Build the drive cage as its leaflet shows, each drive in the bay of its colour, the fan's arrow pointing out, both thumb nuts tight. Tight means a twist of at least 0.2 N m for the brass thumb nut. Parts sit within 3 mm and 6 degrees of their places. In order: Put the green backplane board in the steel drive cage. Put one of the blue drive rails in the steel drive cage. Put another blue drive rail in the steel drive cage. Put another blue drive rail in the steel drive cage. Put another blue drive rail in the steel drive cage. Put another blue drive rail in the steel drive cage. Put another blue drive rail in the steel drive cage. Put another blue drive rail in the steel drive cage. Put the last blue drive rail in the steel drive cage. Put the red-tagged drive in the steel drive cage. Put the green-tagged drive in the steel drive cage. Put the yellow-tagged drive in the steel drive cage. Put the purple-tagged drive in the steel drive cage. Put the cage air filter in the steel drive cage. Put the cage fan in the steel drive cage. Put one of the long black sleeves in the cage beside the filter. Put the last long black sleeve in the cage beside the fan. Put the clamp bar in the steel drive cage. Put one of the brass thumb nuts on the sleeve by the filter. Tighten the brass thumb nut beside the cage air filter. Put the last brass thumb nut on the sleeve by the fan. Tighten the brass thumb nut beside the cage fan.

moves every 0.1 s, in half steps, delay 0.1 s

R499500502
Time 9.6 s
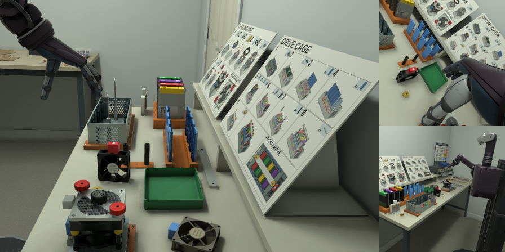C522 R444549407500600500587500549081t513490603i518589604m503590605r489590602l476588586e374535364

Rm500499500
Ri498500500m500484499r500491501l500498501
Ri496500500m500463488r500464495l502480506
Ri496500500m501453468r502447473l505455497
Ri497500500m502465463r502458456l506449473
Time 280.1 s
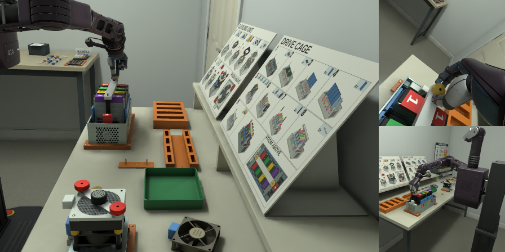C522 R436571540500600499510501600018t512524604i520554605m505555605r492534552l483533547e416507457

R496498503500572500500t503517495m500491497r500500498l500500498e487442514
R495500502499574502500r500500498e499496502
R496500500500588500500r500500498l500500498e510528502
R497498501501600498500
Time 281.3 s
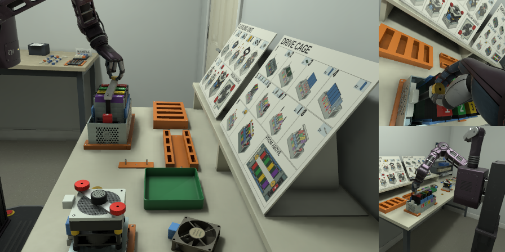C522 R436571540500600501583500444018t513524604i520555605m505555605r491535547l482535543e411487499

R496498500497566501500t500503500i501498500m500498500r500499500l500499500
R496498500497518501500t500499500i501501500m500502500r500499501
R496500500500456500500t500497500i500504500m500504500e507500470
R497500501500412500500t500494500i500507500m500507500r500500501l501500501e503484446
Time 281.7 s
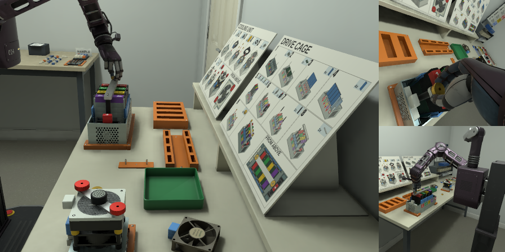C522 R436571541500600500578500437024t513521605i521558605m505559605r492534548l482534543e411488502

R498498499500390500500t499493500i499507500m500507500r500500503l501499503
R496498500499388502500t499496500i499504500m500504500r500499503e512498408
R495500502499388502500m500501500r500499503l500499505e526530382
R497500501500388500500m500499500r500500504
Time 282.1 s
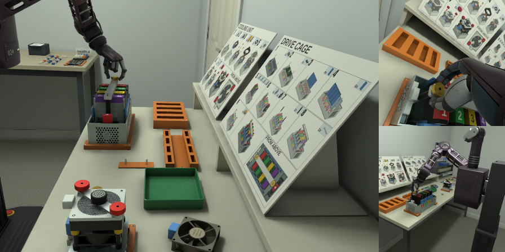C522 R435571541499600499599501510034t512516605i520563605m506564606r492533552l482532548e414488485

R500500500502388501500
R498500499502390501500r500501503
R497500501502394501500e492516428
R499500502500402500500r500500501l500500501
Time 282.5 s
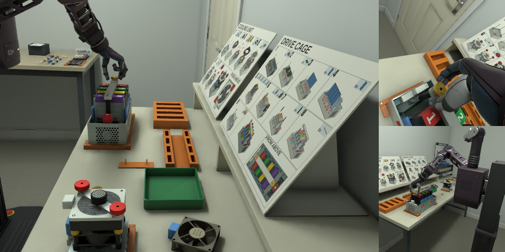C522 R435571540500600499572501570034t512516605i520563605m506563606r492534555l482532549e414492467

R501498503500418500500e486476496
R503496504503436499500e497498492
R503498504503446499500e514550465
R502500501500446500500t500503500i500497500m500497500e525594447
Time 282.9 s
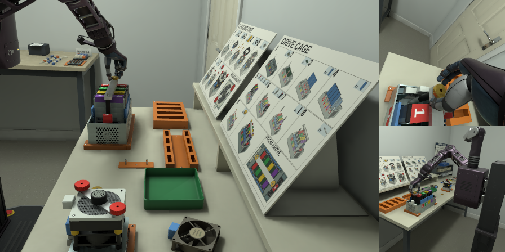C522 R435571541501600499530500595034t512516605i520563605m506563606r492534556l482532550e413493463

R500500500499432502500t500505500i500494500m500494500e528626454
R500500500500414500500t500505500
R499500502500398500500t500505500i500494500m500494500
R498500504500392500500t500505500i500494500m500494500
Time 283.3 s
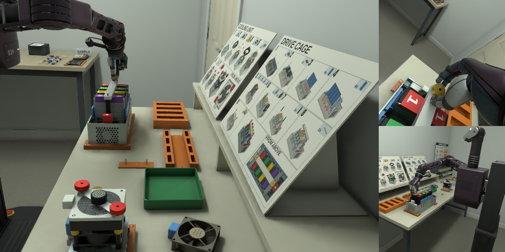C522 R436571540500600499467501594022t513522605i520556606m505556606r492534556l482532550e418515459

R496500505502408501500t500504500i500494500m500499500
R496500503502446501500t500502499i500498499m500498499
R497500501498502499500t500510497i499497498m500496498r500500499l501501499e497490496
R497500501496560498500t500516495i499494498m499493497r500500497l501500498e487470461
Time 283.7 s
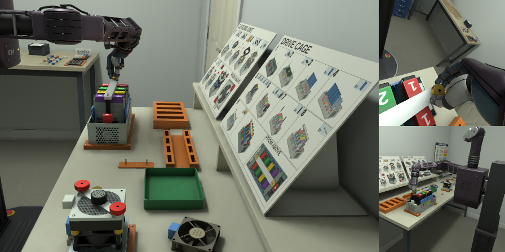C522 R436571540500600499446500584020t513522605i520554605m506555605r492534555l482533550e421521465

R497498501499574497500t501520494i499492498m499491497l501500498
R497498501503544499500m499491496l501500498
Rm500490496r500500498l501500498
R498498504500502500500t503515496i498494498m500491497r500500498l500500498
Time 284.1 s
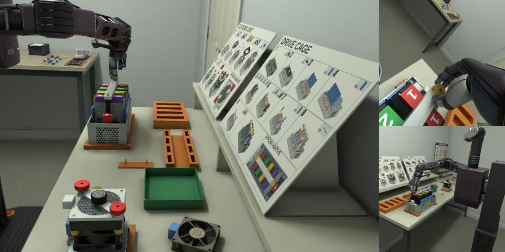C522 R436571540500600500471500596018t512523604i521553605m505555605r492534552l483533547e419517459

Rt503513497i498495499m500493498r500500498l500500498
Rr500500498l500500498
Ri499495498r500500498
Rm500493497r500500498l500501498
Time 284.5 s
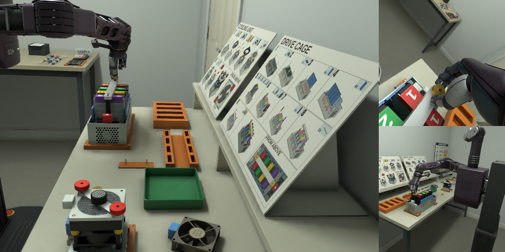C522 R436571540500600500471500596019t513522605i520553605m505555606r492533550l482533545e419517459

R497500501498520499500
R499500502498556499500e485448484
R499500502498582499500t501514496r500501499l500501499e478410494
R497498501501582498500
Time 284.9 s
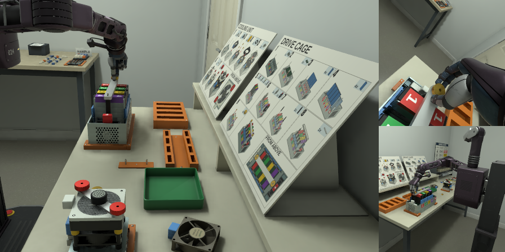C522 R436571540501600499510501599019t513523605i520554605m505555605r492534548l482534543e417508458

R497498501502572501500t501515495i499493498m500492497
R496500500502564501500t502517495i499492498m500491497r499501499e490458513
R496500500499574502500m500490496l500501500e505516494
R497500501500590500500r500501499
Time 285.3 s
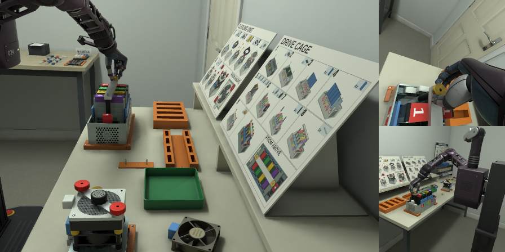C522 R435571540500600499549501587018t511524604i520554605m505556606r491535547l482535543e414498460

R499498502501604498500t504517495i498491498m500488496r500501499
R496498503501610498500t504516495i498491497e518502561
R496500503501614498500e512478592
R496500503500614500500i498490497m499488495e496444617
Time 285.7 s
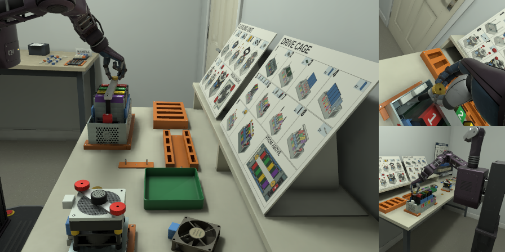C522 R436571540500600500595500532018t512524604i520554605m506556606r491536547l482535543e418499471

R497498501498614499500e476424637
R496498500497616501500e463428642
R496498500498614499500e468464620
R496498500498614499500e481498597
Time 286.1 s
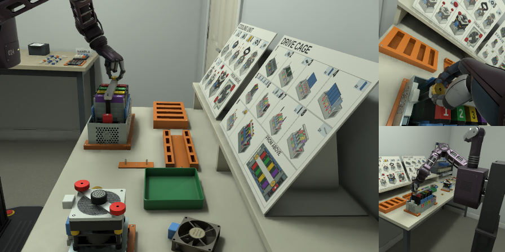C522 R436571541501600501585500447018t512524604i520554605m505555606r491536547l482535543e412487496

R496498500497592501500t502509498i499495499m500494498e488508569
R496500500499552502500t501500500i500501500m500500501
R494500499500496500500t500498500i500502500m500502500e502502496
R496500500500436500500t501496500i500504500m500504500e506492459
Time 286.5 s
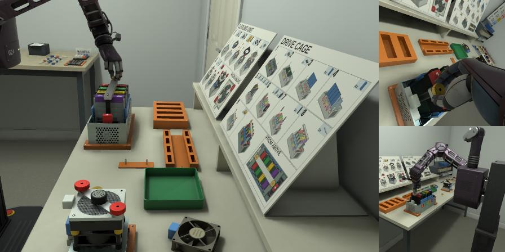C522 R436571540500600500567500425021t512522604i521556606m505556606r491536547l482535543e411488504

R497500501500396500500t501493500i500508500m500507499r500500501l500500501
R497500501499380502500i499507499m500507499r500498505l500498504
R496500500499378502500t500497500i499504500m500504500r500499504l500499503e523520385
R497498501500380500500t500499500m500501500r500498503l501498504
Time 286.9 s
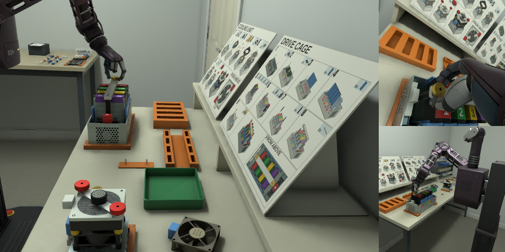C522 R435571541499600499600500492035t512516604i520563605m505564605r492534551l481534546e413487487

R500498500502380501500m500499500r500500504l501499503
R498500499500378500500
R497498501501398498500
R499498502503430499500r500500502l500500501e489496466
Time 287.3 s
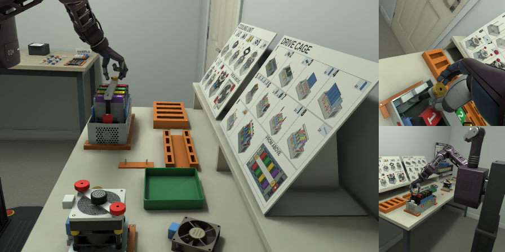C522 R435571540500600499575501566035t512516604i519563606m505563605r492534554l482533549e413491468

R501498503502456501500l500500501
R499500502500466500500
R499500502500468500500
R497500501500468500500
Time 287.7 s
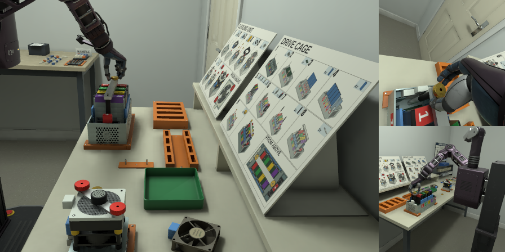C522 R435571540500600499551500586035t512516604i519563606m505563605r492534556l482533550e412488467

R497498501499468502500
R499498502500472500500
R503496504501482498500e493486515
hold
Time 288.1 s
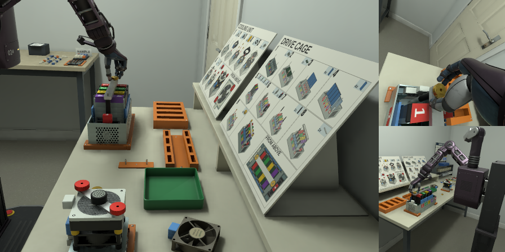C522 R435571540500600500537500593035t512516604i519563606m505563605r492534556l482533550e409482473

hold
hold
hold
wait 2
R496500503
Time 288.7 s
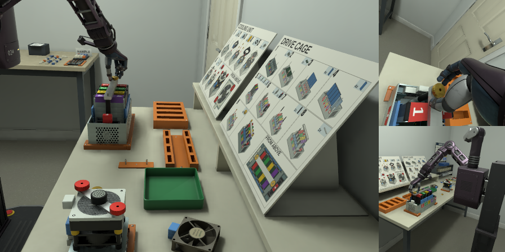C522 R436571540500600500536500593035t512516604i519563606m505563605r492534556l482533550e409482473

hold
hold
hold
R501500503
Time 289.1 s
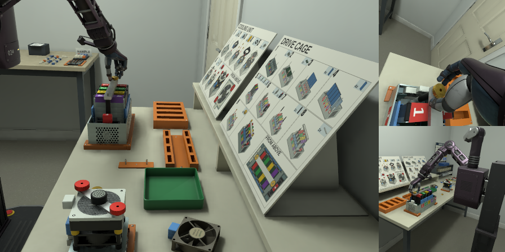C522 R435571540500600500536500593035t512516604i519563606m505563605r492534556l482533550e409482473

R504500502t500505500i500493500m500495500e508516484
R504500502
Rt500505500i500493499m500495500
Rt500504500i500493499m500495500
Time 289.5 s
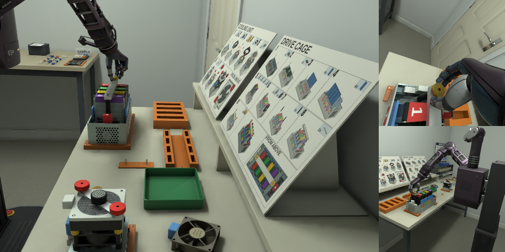C522 R436571540500600500536500593024t512520604i520556606m505558605r492534556l482533550e410484471

Rt500504500i500496500m500495500
Rt500499500i501500500m500495500
Rm500495500
Rt501507499i499495499m500498499
Rt502517496i498490498m500494497r500500498l500500498
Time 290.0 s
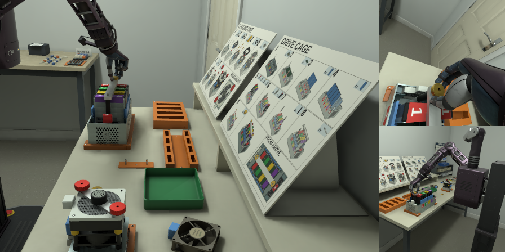C522 R436571540500600500536500593022t512520605i521555606m505553606r492534556l482533550e410484471

Rt502523493i498488496m500491495
Rt502520494r500500497l501500498
Rt502520494i498488496m499490496l501501498
R499498502500502500500t502521493r500500498
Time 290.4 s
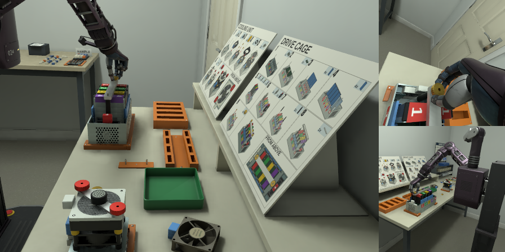C522 R436571540500600500536500593018t512522605i520553605m505553605r492534553l482533547e410484471

R501498503501512498500r500500498l500500498e490476526
R496500503500520500500
R496500500499526502500t503525491i498486495m500489495r500500498l500500498
R500500500500532500500t505527490i498486495m500488494r500500498
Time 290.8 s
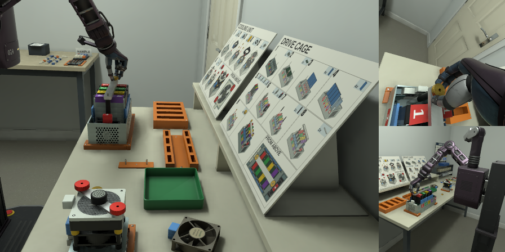C522 R436571541500600500547501588018t510523604i520553605m504553605r492534551l482533545e410484471

R500500500500536500500m500487494r500500498l500501498e517544464
R500498500500538500500t507527490r500501498
R500498500500538500500
R497498501501538498500
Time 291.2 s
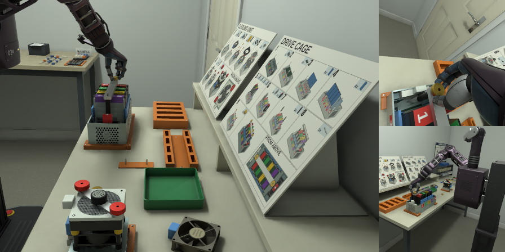C522 R437571540499600500568501574016t509524604i521553605m505551605r492535548l482534543e413491466

R496498503501538498500t508520494i497488496m500493497r500501499l500501499
R496498503500536500500t509522492i497487495m500491496
R496498503498536499500t510525491i497486495m500490496
R496500503498538499500t510527489i497485494m500489495r499501499
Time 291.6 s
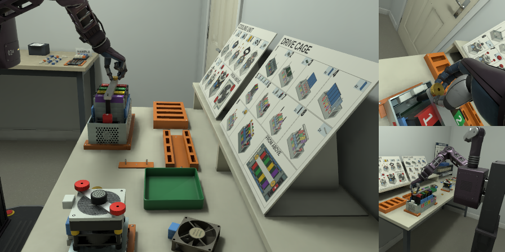C522 R437571540500600500584500554016t508523604i521553605m505552605r492535547l482535542e414493469

R496498503500538500500
R496498503500538500500t511527489e503494532
R496498503500538500500
R496498505498538499500
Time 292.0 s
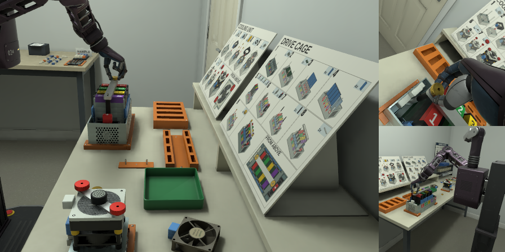C522 R436571540500600500595500530016t508524604i521553605m506552605r491536547l482535542e415492474

R496500505500534500500t513527489i497484494
R496498505500520500500
hold
R497498505
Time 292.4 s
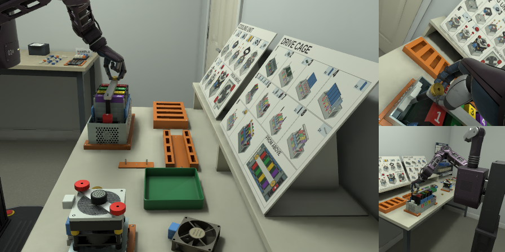C522 R436571540500600500599500515015t507524604i522552605m506552605r491536547l482535542e416492478

Rt515527489i495484494
Rt513524490i495485494m499489495
Rt507511497i498493498m499495498
Rt500499500i501500500m500501500
Rt500498500i501502500m500503500
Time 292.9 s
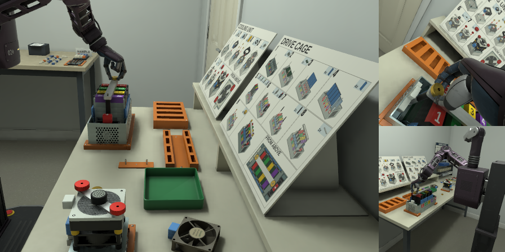C522 R436571540500600500599500515017t507523604i522553605m505552605r491536547l482535542e416492478

Rt501496500i501505500m501504500
Rt504492500i500510500m500510500r500500501l500499501
R497500501t506492500i499509500m500510500r500498505l500498504
Rt504497501i498505500m499505500r500499504l500499503
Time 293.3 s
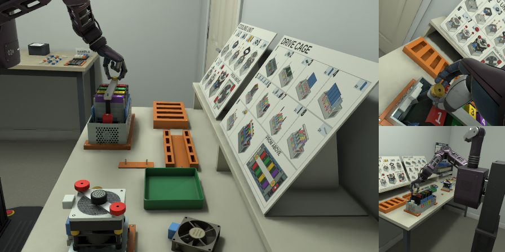C522 R436571540500600500599500515034t510515604i522562606m506562605r491535548l481534544e416492478

Ri498501500r500499506l501499505
Rt501502500m500499500
Rt501505500i499497500m500498500r500499504l501499504
Rt501506500i499494500m500495500
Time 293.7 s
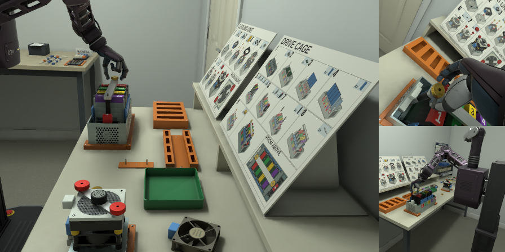C522 R436571540500600500599500515035t512516605i520563606m505563605r491534554l482533548e416492478

Ri500494500m500495500
Rt500505500i500494500m500495500
Rt500505500i500494500m500495500
Rt500500499i500494500m500495500
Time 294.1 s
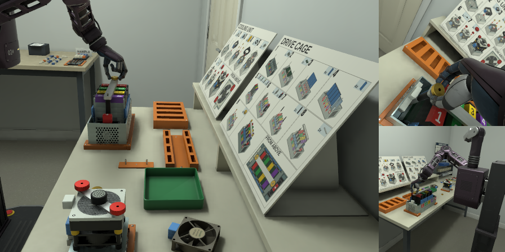C522 R436571540500600500599500515023t513521605i520556606m505557605r491534555l482533550e416492478

Rt500499500i500499500m500495500
Rt500505499i499496499m500499499
Rt501516496i499492497m500496497r500500498l500500499
Rt502523493i498489496m500493496l500500498
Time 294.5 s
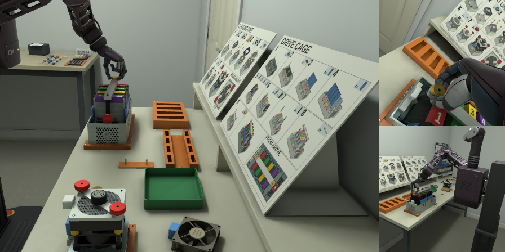C522 R436571540500600500599500515020t512522605i520554606m505554605r491534555l482533550e416492478

Rt502521493r500500497l501500498
Rl501501498
Rt503519494r500500498l501501498
R499498502500512500500m499492497r500500498l500500498
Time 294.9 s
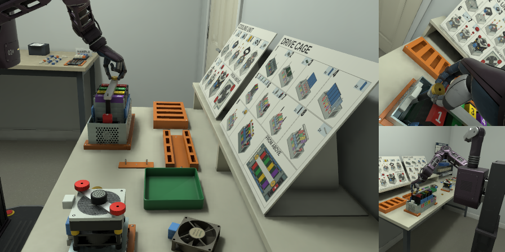C522 R436571540500600500599500515018t512523604i520554606m506554604r491534552l482533547e416492478

R499498502500526500500r500500498l500500498
R499498502500534500500e498494532
R497498501498538499500t504521493i498488496m500491497r500501498l500501498
R498498499498538499500t506524492i498487496m500490496r500501498e495490540
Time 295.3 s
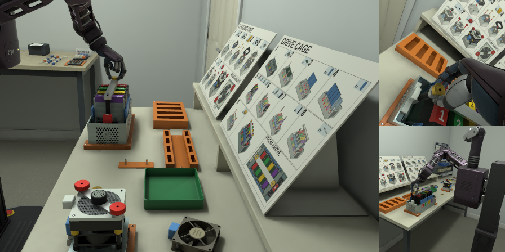C522 R436571540500600500600500491018t509523604i520553605m505555605r491534550l482534545e416492483

R498500499500538500500t507526490i498486495m500488495r500501498l500501498e490484546
R497498501500538500500t509527490r500501498e485476546
R497498501500538500500i497486495l500501499e482476549
R498498504500538500500t510526490r500501499
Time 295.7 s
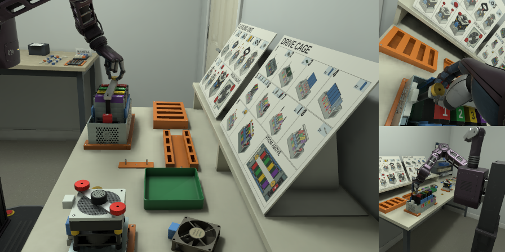C522 R436571540500600500595500469016t507524604i522553605m506554605r492535548l482535543e413488492

R498498504500538500500e488488541
R498500504500538500500t513526489i496485494
R498498504498538499500
R498498504498528499500t516526490
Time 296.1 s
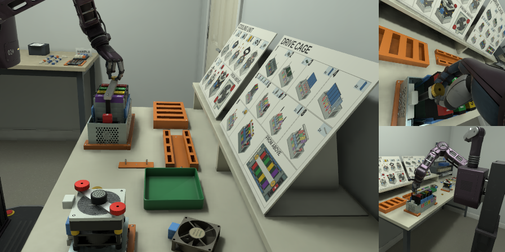C522 R436571540500600500584500445016t505525603i521553605m506554605r492536547l482535543e412487499

Re504510502
Rt517526489m499488495
hold
hold
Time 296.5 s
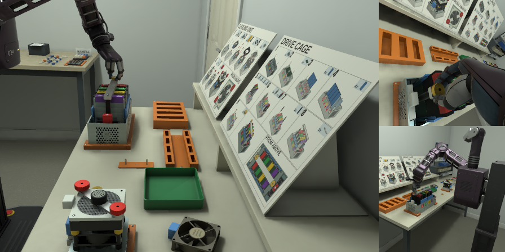C522 R436571540500600499581499441017t512523604i521553605m506554605r492536547l482535543e412488499

R497500501t507519494i498490497m499492497
Rt500505499i499498499m500498499
Rt498499500i500501500m500501500
Rt499496500i500503500m501503500
Rt500493500i500507500m500506500r500500501l500500501
Rt501492500i500509500m500509500r500500503l501498502
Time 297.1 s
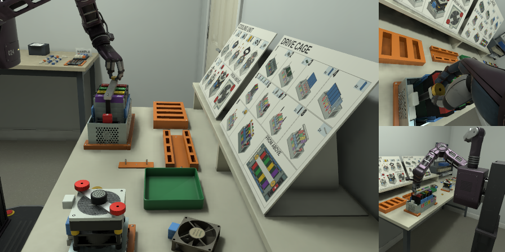C522 R436571540500600499581499441023t511521605i521556606m506557605r492536547l481535543e412489499

Rt501495500i499507500m499505500r500499503l501497503
Rt501499500i499503500r500498505l500499503
R499498502500492500500t501501500i499500500m500499500r500499504l500500503e496492498
R499498502500466500500m500499500r500499504l500499502e493482486
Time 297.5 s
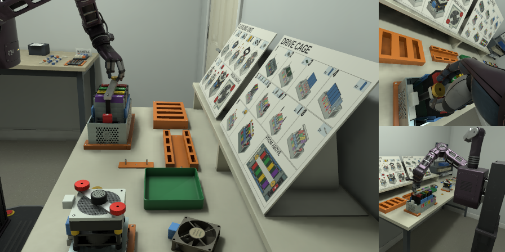C522 R436571540500600499581499441036t512515605i520564606m505564605r492534552l482533546e412488499

R498498499500440500500r500500502l501499502
R496500498500428500500r500500502l500500501
R498500499500434500500l500500501
R499500502500460500500l500500501
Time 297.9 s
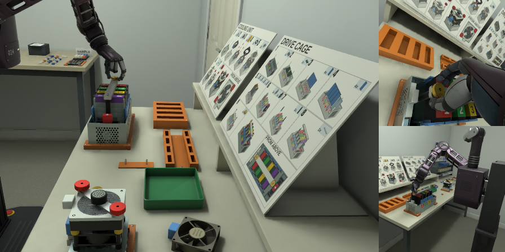C522 R436571540500600499597500477034t512516605i520563606m505563605r492534555l482532549e412486491

R499498502500484500500
hold
hold
Rt500503500i500497500m500498500
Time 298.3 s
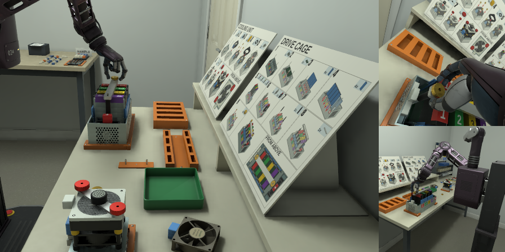C522 R436571540500600499599500489034t512516605i520563606m505563605r492534556l482532549e412485489

Rt500505500i500494500m500495500
Rt500505500i500494500m500495500
Rt500505500i500494500m500495500
Rt500505500i500494500m500495500
